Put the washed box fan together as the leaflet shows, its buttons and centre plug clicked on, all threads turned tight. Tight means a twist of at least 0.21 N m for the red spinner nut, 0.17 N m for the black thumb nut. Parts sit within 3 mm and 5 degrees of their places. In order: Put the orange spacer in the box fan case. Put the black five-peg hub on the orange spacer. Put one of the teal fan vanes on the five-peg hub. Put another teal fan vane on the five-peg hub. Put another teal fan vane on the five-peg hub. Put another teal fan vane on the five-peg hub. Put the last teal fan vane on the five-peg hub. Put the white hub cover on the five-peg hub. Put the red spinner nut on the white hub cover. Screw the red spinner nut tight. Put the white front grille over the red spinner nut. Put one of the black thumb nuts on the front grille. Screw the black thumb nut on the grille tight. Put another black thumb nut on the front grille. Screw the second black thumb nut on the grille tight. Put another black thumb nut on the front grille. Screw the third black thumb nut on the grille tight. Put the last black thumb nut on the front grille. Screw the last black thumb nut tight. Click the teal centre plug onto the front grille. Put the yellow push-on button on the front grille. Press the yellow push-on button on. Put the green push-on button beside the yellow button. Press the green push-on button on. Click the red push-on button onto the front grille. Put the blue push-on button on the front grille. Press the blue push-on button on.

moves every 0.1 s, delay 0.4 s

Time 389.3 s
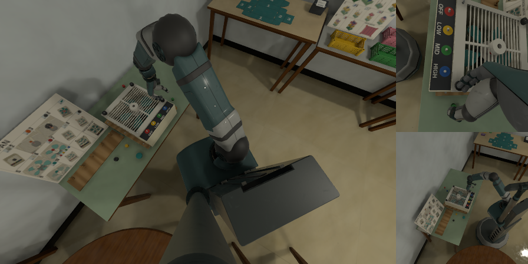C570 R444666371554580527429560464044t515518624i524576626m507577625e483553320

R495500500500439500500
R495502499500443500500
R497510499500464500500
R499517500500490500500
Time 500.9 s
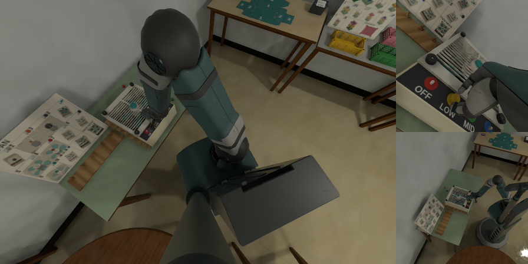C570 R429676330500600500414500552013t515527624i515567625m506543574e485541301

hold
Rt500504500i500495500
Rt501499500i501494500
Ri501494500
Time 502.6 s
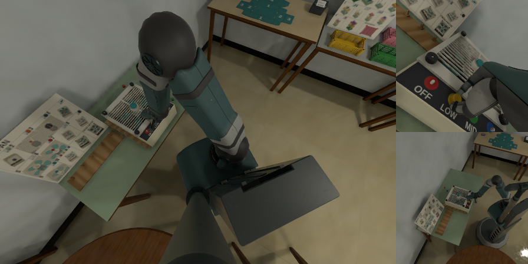C570 R428677330499600500414499552008t515529624i516559626m506544571e483543302

hold
hold
R501500499m500500497
R501501499t500507498i502490497m500500498
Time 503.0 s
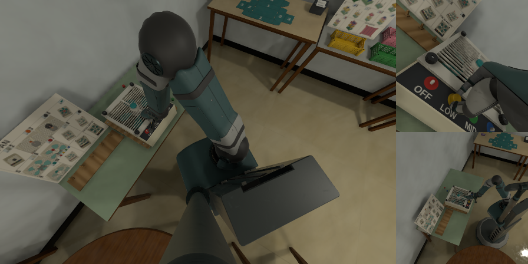C570 R429677330500600500414500552008t515529624i516559626m506544568e484542302

Rt500502499i500497499m500500499
Rt500499500i500501500m500500502
Rt500497500i499503500
Rt500495500i499505500
Rt500493500i500510499m500500502
Rt500499500i500510499m500500502
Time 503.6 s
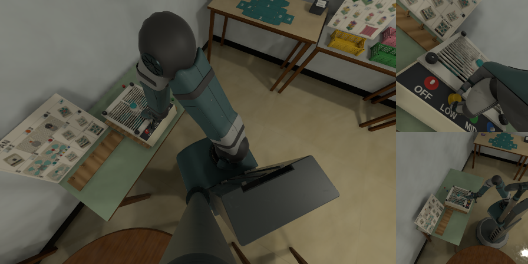C570 R429677330500600500414500552009t515528624i515560626m507544565e483542302

Ri500510499m500500502
R500499502i499509500m500500502
R502492510500502500500i499509500m500500502
R506485521500505500500t500493500i499516500m500500502
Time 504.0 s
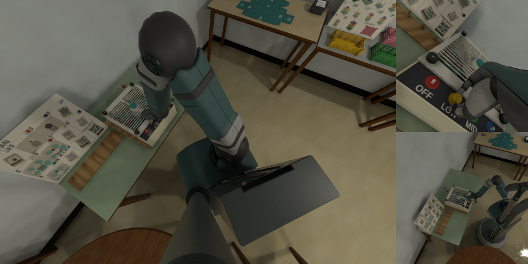C570 R429677330500600500414500552016t515523624i515564625m507544567e483542302

R512483535500509500500t500491500i500508500m500500505
R517486546500512500500i500503501
R519490554500513500500i500498501
R521492556500513500500
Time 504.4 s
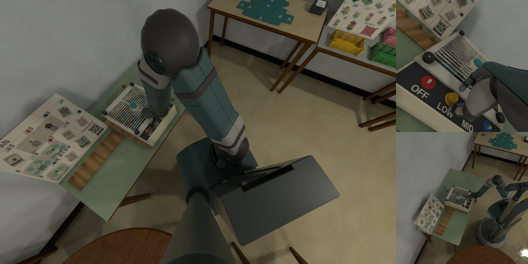C570 R430675333500600500416500554019t515525624i515574624m507544570e485542302

R521494557500513500500
R521498557501512500500
R521510554501511500500
R520522550500510500500
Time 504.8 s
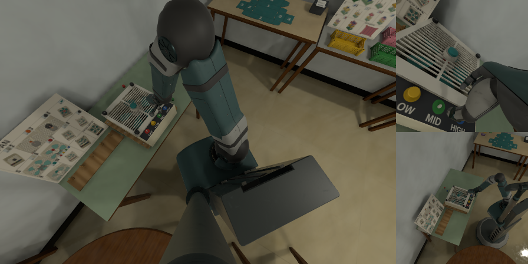C570 R436669352500600500426500567030t515516624i515579625m507544574e491540306

R518533546500509500500
R516537540501507500500
R513533531501505500500
R509525521501503500500
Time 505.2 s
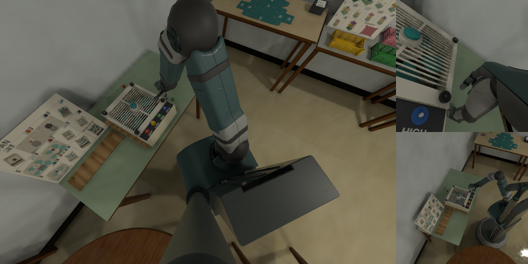C570 R444671374500600500439500579030t515516624i515578625m507544574e494543315

R505514511
hold
hold
R501500500
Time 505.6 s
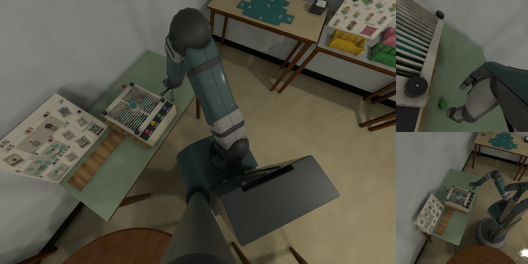C570 R449685389500600499447500585030t515516624i515578625m507544574e491554329

R500503500t500505500i500495500
R499515501
R497528502t500505500i500495500
R497535502t500504500i500495500
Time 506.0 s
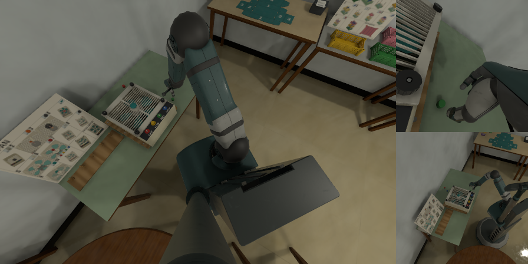C570 R450687391500600500447500585030t515516624i515578625m507544574e491557332

R498535501t500504500
R499528500i501497500m500500499
R500518500i500499500m499500500
R500509500t500504499i501495499m500500499
